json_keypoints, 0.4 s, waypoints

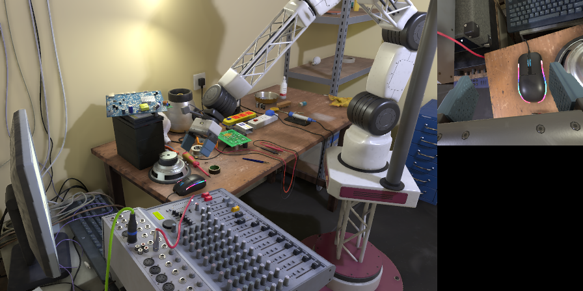R 661 447 912, 31 65 -69, 80 -57 -17, 94. Camera 369 1422 1423, 19 -88 -44, -98 -21 -1
{"arm": {"points": [623.1, 368.6, 994.9, 614.9, 479.0, 921.4, 706.5, 414.1, 902.1]}}

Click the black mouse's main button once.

{"done": true}
